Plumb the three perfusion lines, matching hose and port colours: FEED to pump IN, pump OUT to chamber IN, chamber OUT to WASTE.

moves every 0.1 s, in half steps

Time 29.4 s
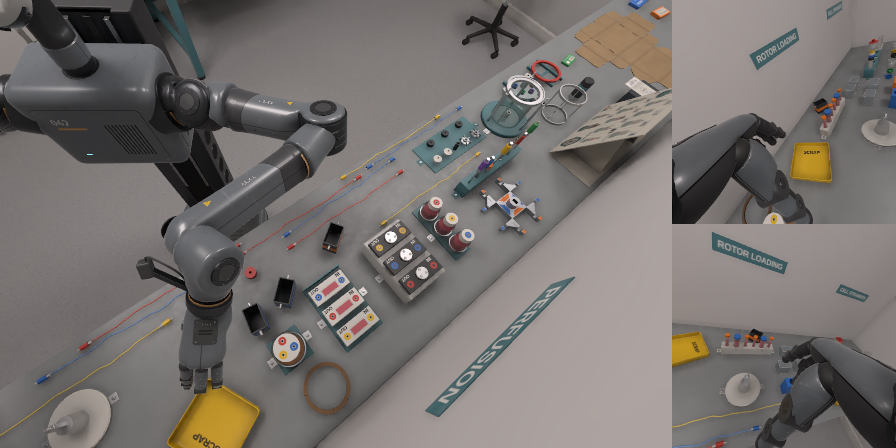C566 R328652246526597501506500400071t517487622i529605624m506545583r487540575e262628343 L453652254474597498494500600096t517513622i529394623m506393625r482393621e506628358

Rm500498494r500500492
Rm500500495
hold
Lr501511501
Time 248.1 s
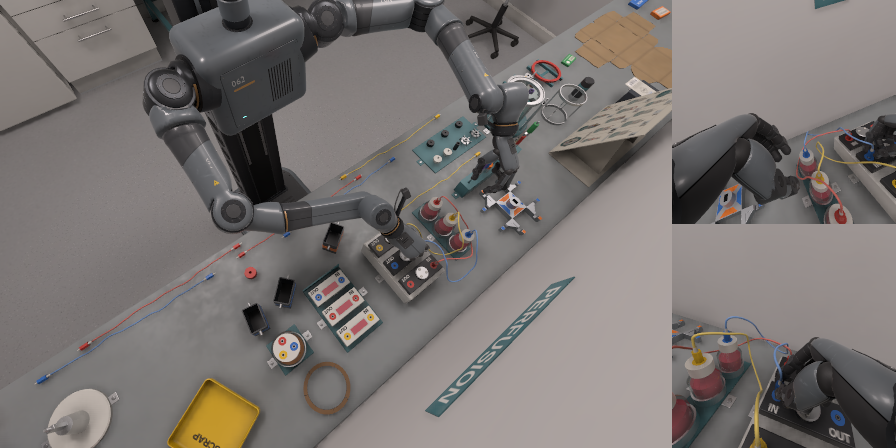C566 R579720331539588527562497421000t517543623i525562627m506534614r486543556e455669327 L619685365471593477438501579032t517477624i526429624m506429625r487460566e573638474

R498518502
R498524502
R498530502
R498532502
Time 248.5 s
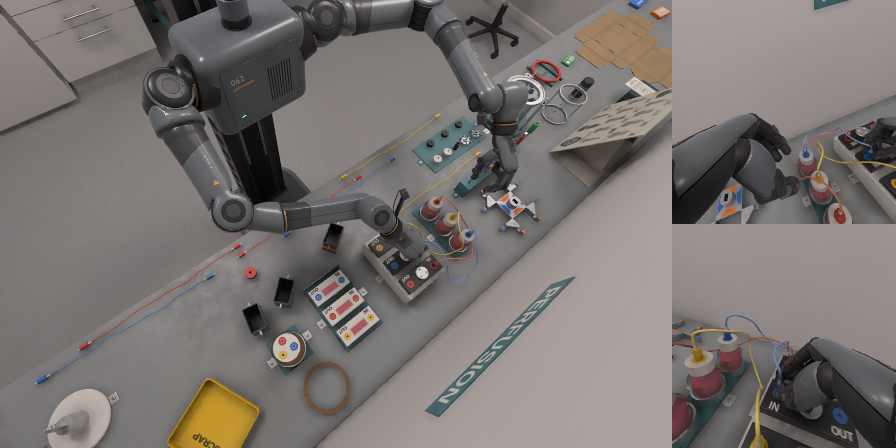C566 R579721331540588527562496421000t516544622i525563627m506534614r486543556e455670328 L618684365471593476438501579032t517477624i526429624m506429625r487460566e573638474

R498534500t509544468i497464483e502506504
Re502504504
hold
hold
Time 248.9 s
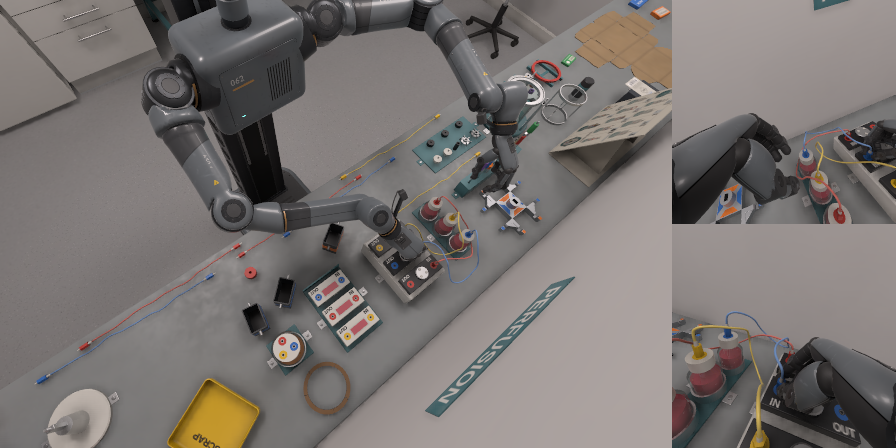C566 R579722332540588527562496421000t516547621i525565627m506536615r486543556e455670328 L618684365471593476438501579032t517477624i526429624m506429625r487460566e573638474

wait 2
R500516498
R500508498t509540471i497461481
R500502500
R500496500 L502500496
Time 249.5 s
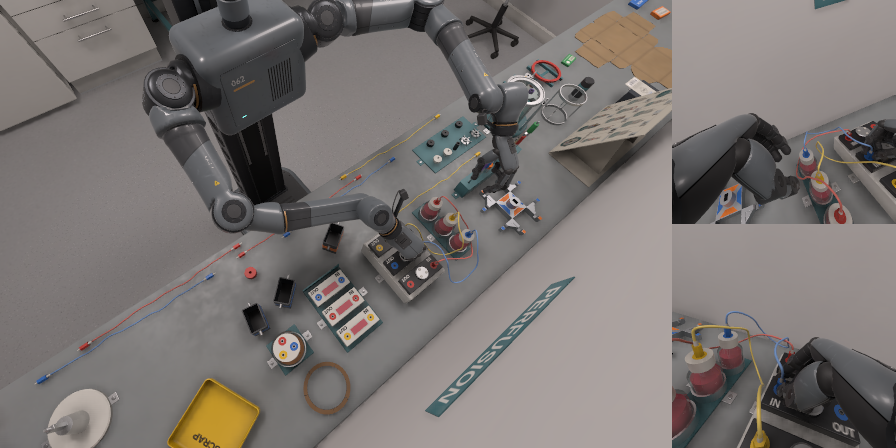C566 R579722332539588527562497421000t516547621i525565627m506536614r486543556e454670328 L619685365471593477438501579032t517477624i526429624m506429625r487460566e573638474

hold
hold
hold
hold
Rt507533480i497470488m500497498 L494494508502500498500
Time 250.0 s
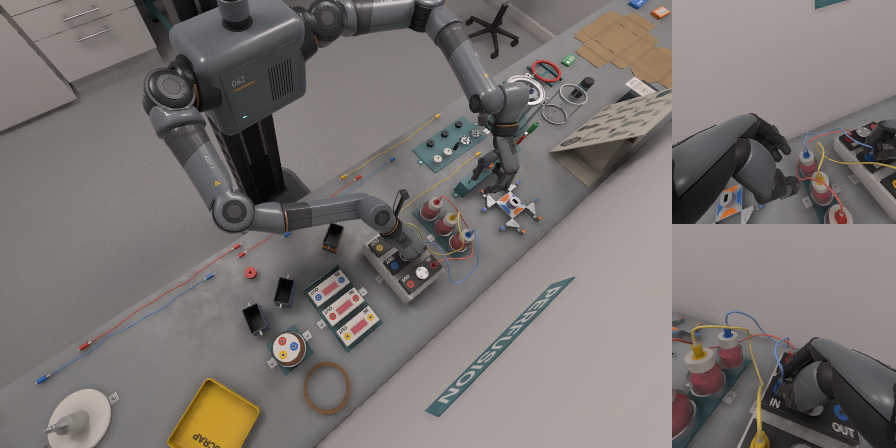C566 R579722332539588527562497421000t516547621i525565627m506536614r486543556e455670328 L619685364471593477438501579032t517477624i526429624m506429625r487460566e573638474

Rt502512495i499489497m500499499 L485484517
Rt500499500i500501500m500501500 L474472529506498494500
R498496500i500501500 L468464536509496490500
R496494498t499499500i500501500m500503501 L468462538509496490500
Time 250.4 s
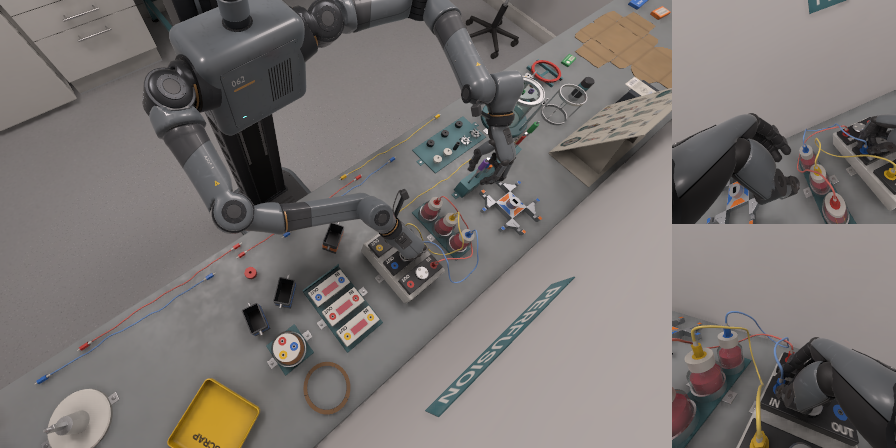C566 R578722332538588527562497421000t517545622i525568628m506536614r486543556e454670328 L614679370476595480437500578032t517477624i526429624m506429625r487460566e571632480

R494490496t498498499i500501499m500504501 L472468534506498492500
R487482489t498494500i500501498m500511503r500499502 L481480521504500496500
R477472483500502500500t498485502i500502497m500521508r500499505 L490490507
R471458478t499478503i501506497m500528509r500499505e472476472 L496496500502500500500
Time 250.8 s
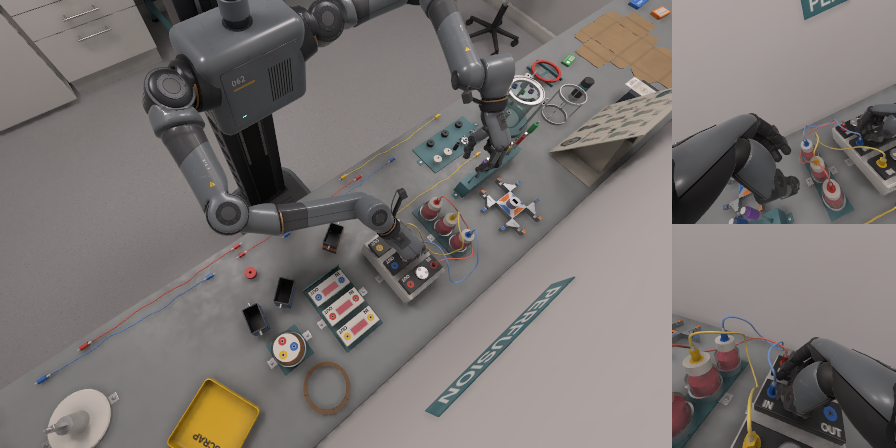C566 R576718330539588527561497421000t518543621i526569626m506543615r487542558e451668325 L610674375480596483436500577032t517477624i526429624m506429625r487460566e568627485

R471446476t499480503i500504499m500525508r500499505e470466468
R475430480i500501500m500516504r500499505e474462470 Le500494498
R479420487t500495500r500499505e475458474
R477416487i500498500
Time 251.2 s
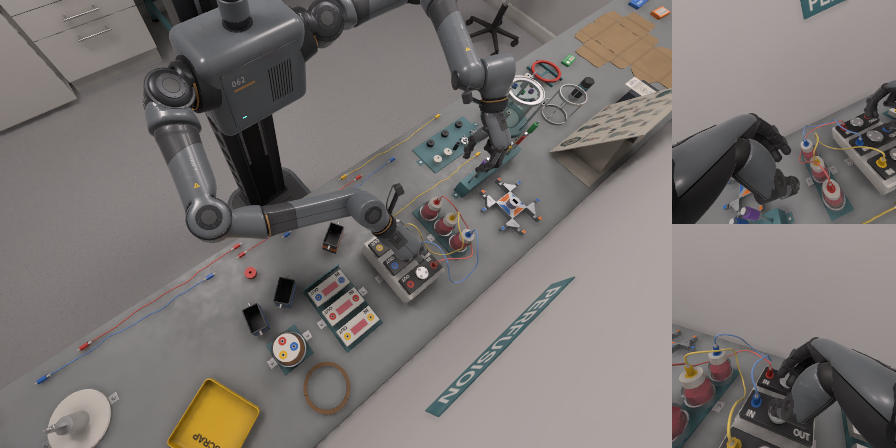C566 R570703325539588527561497421031t517524623i526573625m506570624r487541565e445660319 L610674375480597484436500577032t517477624i526429624m506429625r487460566e568626485

R473422486500498502500 L500502502
R457438477498498506500
R440452466496498508500
R424466457496500508500e433464476
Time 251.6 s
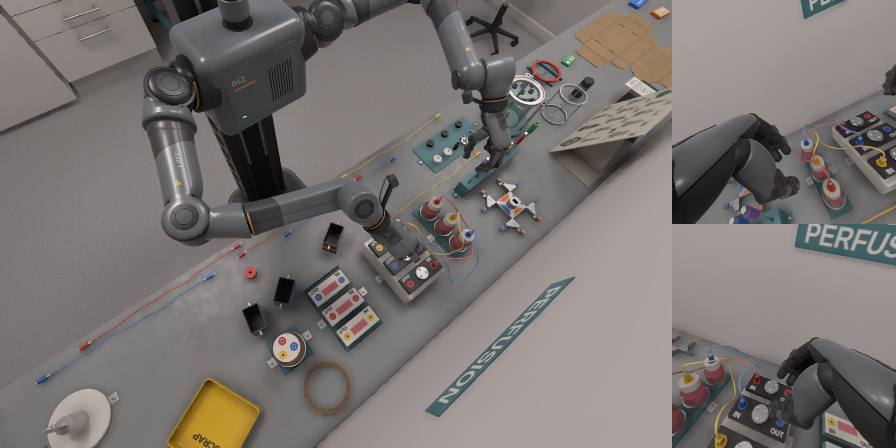C566 R560689320536590525562497421032t517522623i526572625m506571624r487541566e437652314 L610675375480597484436499577032t517477624i526429624m506429625r487460566e568626485

R415474453496500508500
R413476453496498508500
R413476453495498510500
R413476453495498510500 L500500500
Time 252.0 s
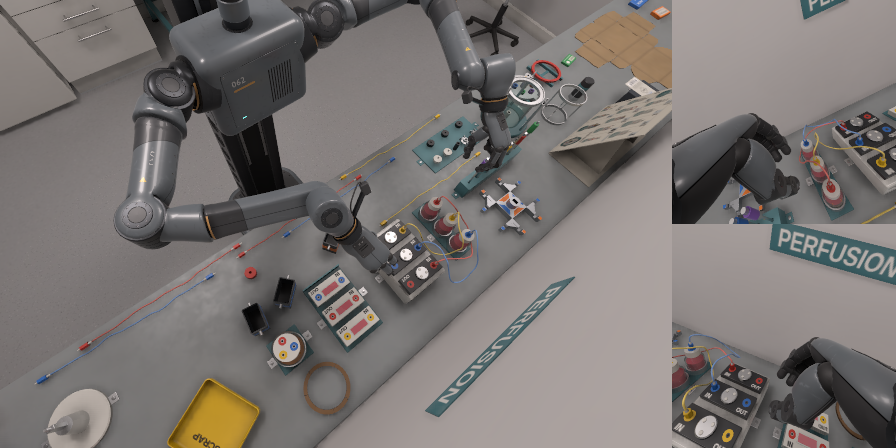C566 R541683310531593522562498422032t517522623i526572625m506571624r487541566e419645310 L610674375480597484436500577032t517477624i526429624m506429625r487460566e567626485

R415476453495498510500e426456502
R415478453495498510500
R415476453495498510500 L500500502
R422480457496500508500
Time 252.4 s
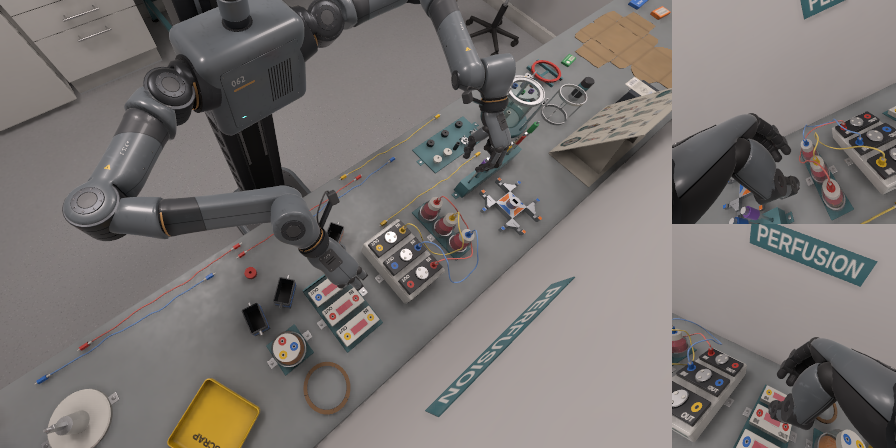C566 R522678299524595519563499423032t517522623i526572625m506571624r487541566e402637312 L610674375480597484436499577032t517477624i526429624m506429625r487460566e568626485

R434480464496500506500
R453486475498498506500
R473492484 L500500500
R489496491500500502500
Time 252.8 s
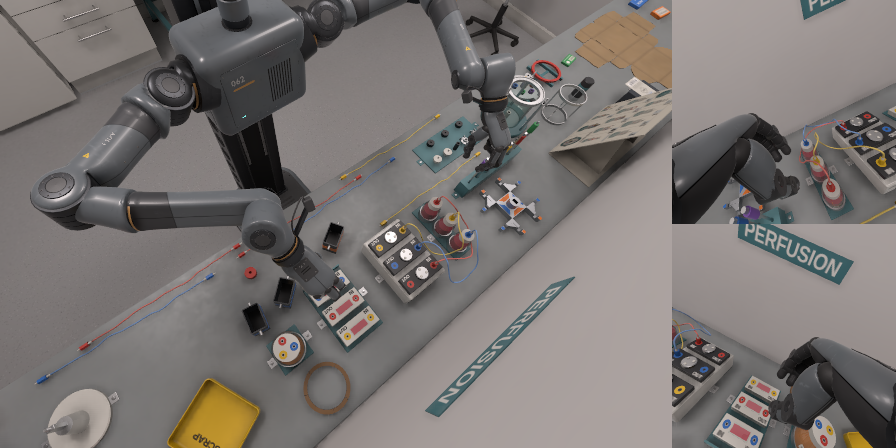C566 R511675293521596517564499423032t517522623i526572625m506571624r487541566e394632315 L610674375480597484436500577032t517477624i526429624m506429625r487460566e567626485

hold
hold
hold
R498500500 L500500498
Lt500504501i501495502m500504498
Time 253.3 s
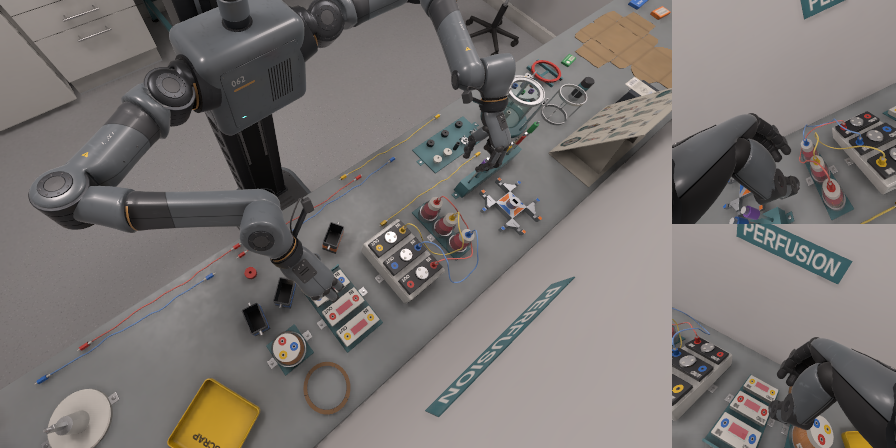C566 R510675293520596517564500423032t517522623i526572625m506571624r487541566e393632315 L610674375480597484436500577032t517477624i526429624m506429625r487460566e568626485

Lt499514502i501484503m500517487
Lt500526500i503473500m500526468
Lt500530497i502473497m500522459
Lt501523496i502482496m500511468
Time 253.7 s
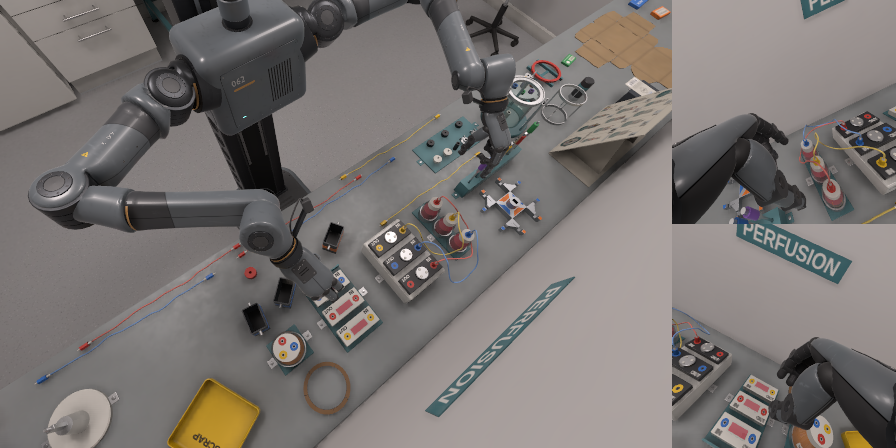C566 R510675293520596517564500423032t517522623i526572625m506571624r487541566e393632315 L610674375480597484436500577055t517500625i528403626m506455594r487460566e568626485

Lm500501483
Lt500505499m500500492
Li500499500
hold
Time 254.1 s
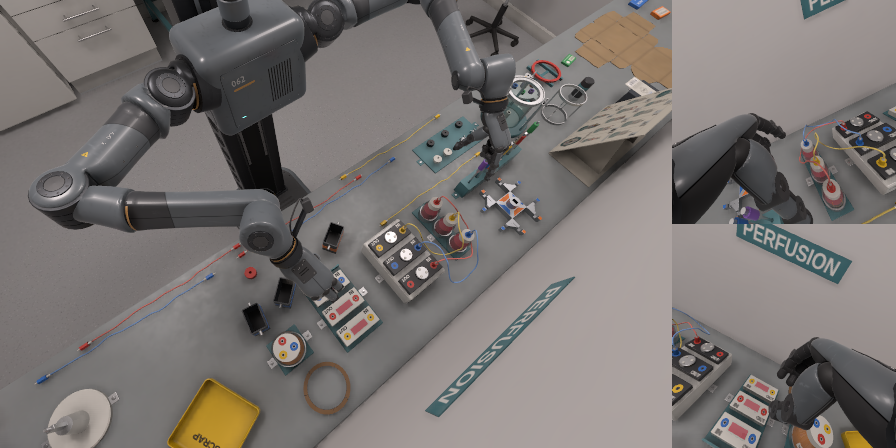C566 R510675293520596517564500423032t517522623i526572625m506571624r487541566e393632315 L610674375480597484436500577072t517513622i529395623m506456576r487460566e568626485

Lm500500499
L498500502t500496502i499510502
L496504504500498500500t500490502i499515502
L496510508502496498500t500489502i499515499
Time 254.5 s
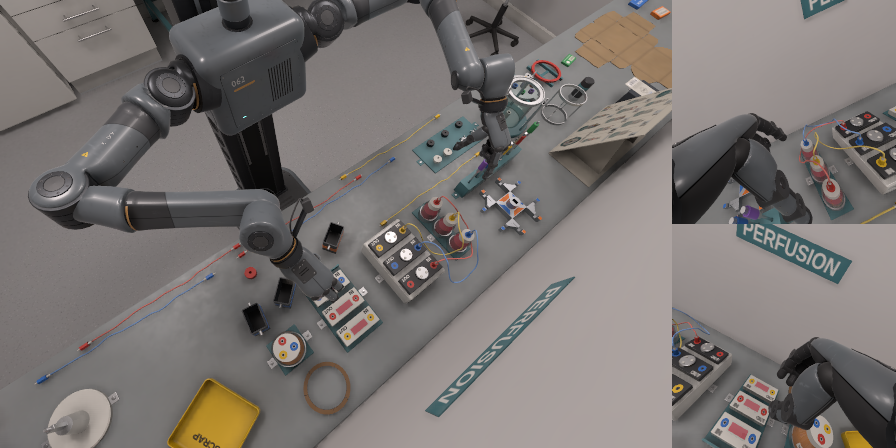C566 R510675293520596517564500423032t517522623i526572625m506571624r487541566e393632315 L610675375480597484436500576063t517509623i528403625m506456575r487460566e567626485

L493518512504492496500t500490501i499511494
L489526515506488494500t500490497i500510488
L487530519508486492500t500490493i499511486
L485534519508486492500t500489488i499510490
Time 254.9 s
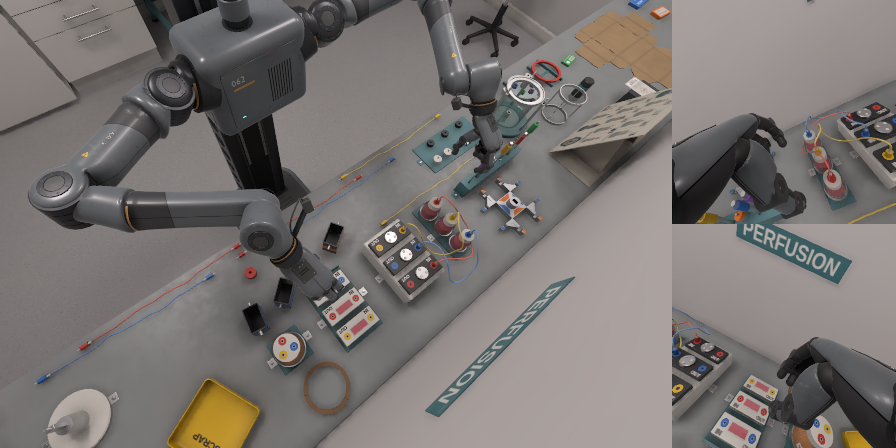C566 R510675293520596517564500423032t517522623i526572625m506571624r487541566e393632315 L608680379485598487429499571040t517495622i527420614m506456575r487460566e566625488

L485536521508486492500t500489486i499510495
L485534521508486492500t500490490i499509499
L487534521508486492500t500490495i500505500
L487534519508486492500t500490499i500505500
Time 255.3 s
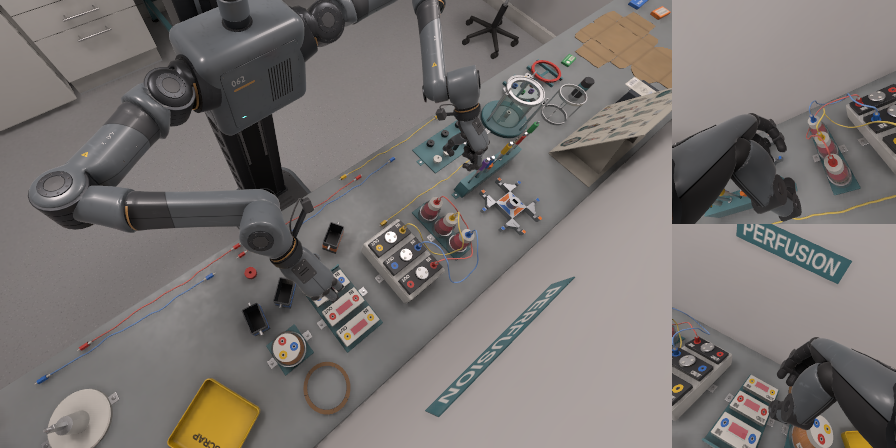C566 R510675293520596517564500423032t517522623i526572625m506571624r487541566e393632315 L605688383492599492422499563022t517482608i526431609m506456575r487460566e565624490

L487534521508486492500t500491499i500502499
L485534519508486494500t500493497i499510495m500500498r500500499
L487536519508486494500t500502500i500503500m500500499r500500501
L489536515506490494500t500500501m500500501
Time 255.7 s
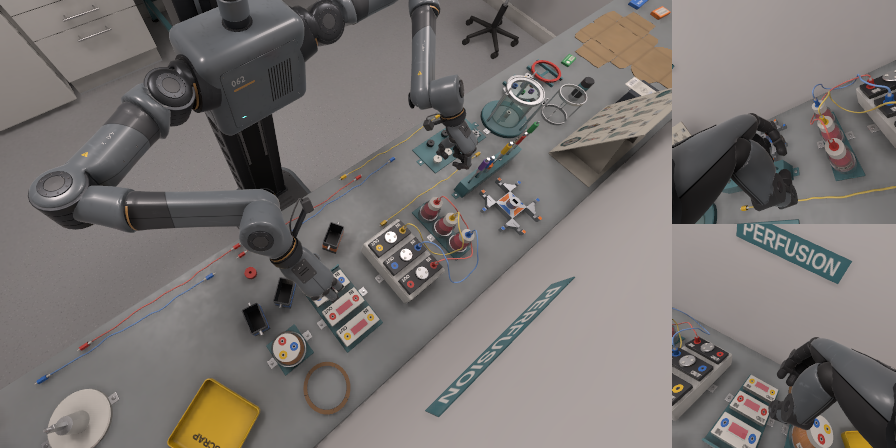C566 R510675293520596517564500423032t517522623i526572625m506571624r487541566e393632315 L602696388498600498416500554010t517473606i525438606m506456574r487460566e565626490

L491540510504492496500t500499501m500500501r500500501
L496542506t500496500
L500542504t501491497i499509496m500500498r500500498
L500542500t500499500i500499500m500499500r500499500
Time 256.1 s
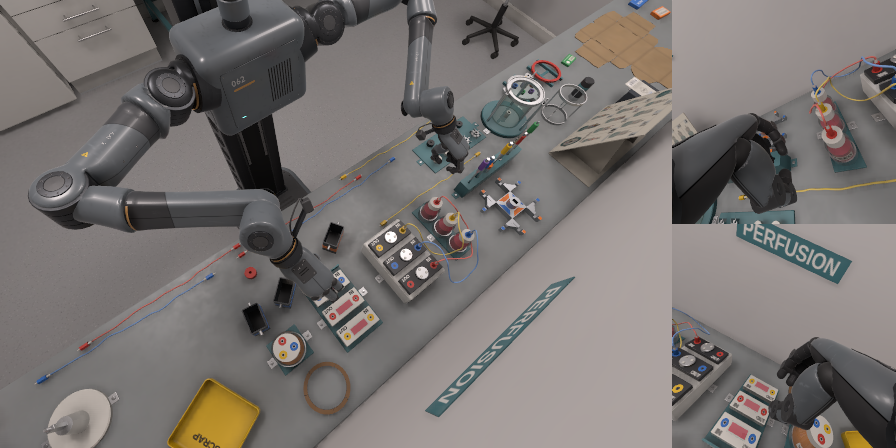C566 R510675293520596517564500423032t517522623i526572625m506571624r487541566e393632315 L601705390500600499414500550007t518471607i525438608m506456575r487460567e566630489

L498544500i500498501m500500501
L498544500m500500501r500500501
L500544500
L500542500
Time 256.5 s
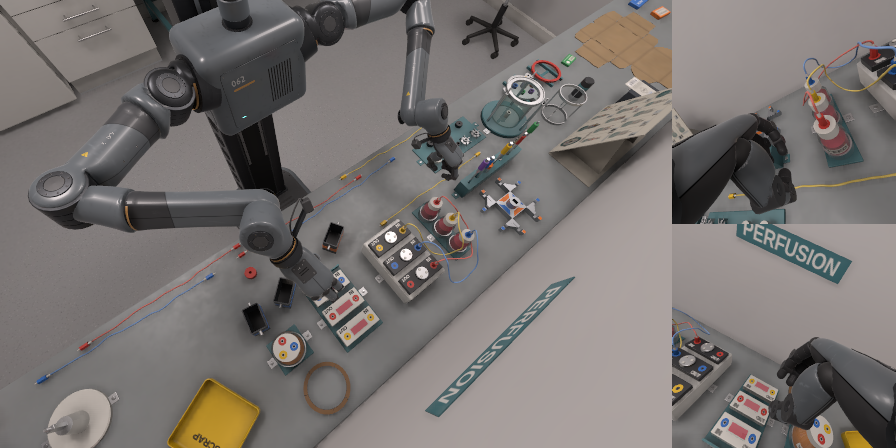C566 R510675293520596517564500423032t517522623i526572625m506571624r487541566e393632315 L601715390499600499414500550009t517471608i525436609m506456575r487460567e567636488

L500544502
L500542500
L498542500
L500542500
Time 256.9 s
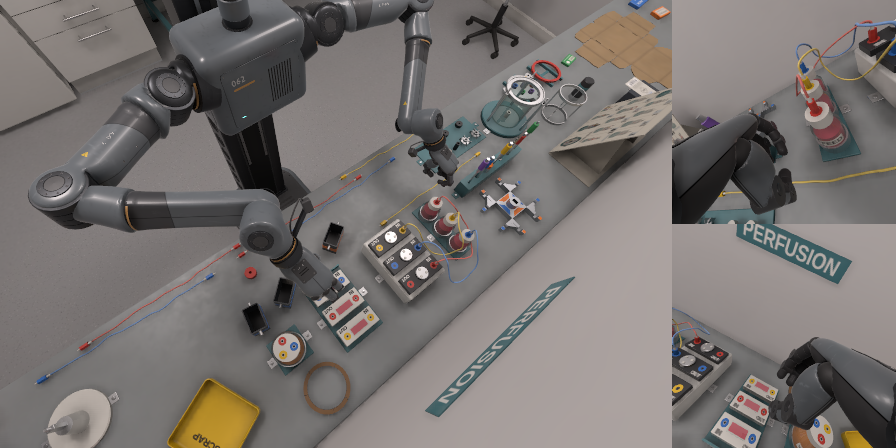C566 R510675293520596517564500423032t517522623i526572625m506571624r487541566e393632315 L601724390499600499414500550009t517471608i525436609m506456575r487460567e568642487

L500544500
L500540500
L500534500e503518490
L498528500
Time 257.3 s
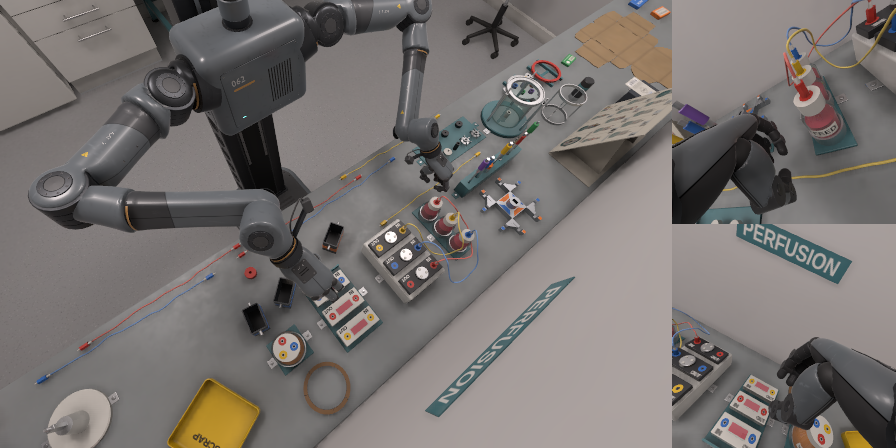C566 R510675293520596517564500423032t517522623i526572625m506571624r487541566e393632315 L601733390499600499414500550009t517471608i525436609m506456575r487460567e569648485

L500520500
L500512500
hold
hold
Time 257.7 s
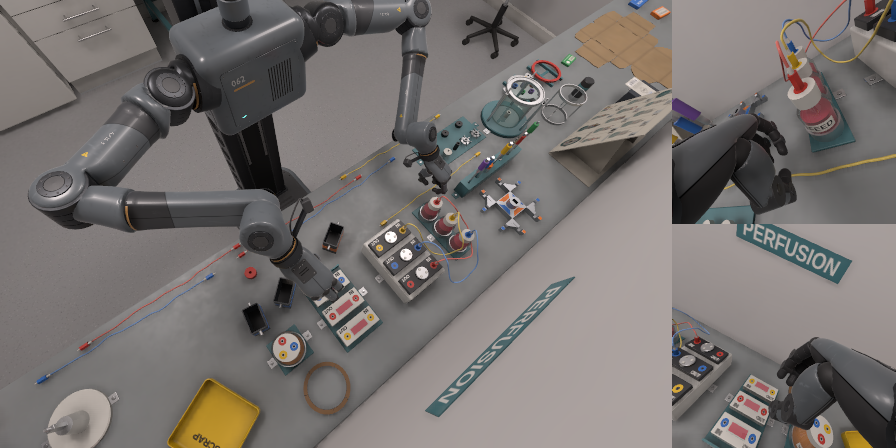C566 R510675293520596517564500423032t517522623i526572625m506571624r487541566e393632315 L601736390499600499414500550009t517471608i525436609m506456575r487460567e569650484

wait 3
L500500502
hold
hold
L500512502502500498500
L500526502
